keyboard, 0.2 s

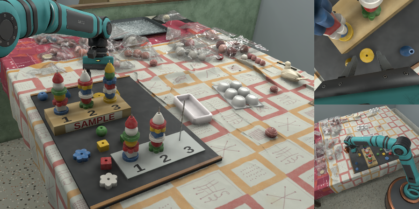R -183 586 1062, 4 94 -34, -99 0 -12, 56. Camera 636, 3 52 85, 100 -7 0

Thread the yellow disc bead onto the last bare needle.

> a1 f13
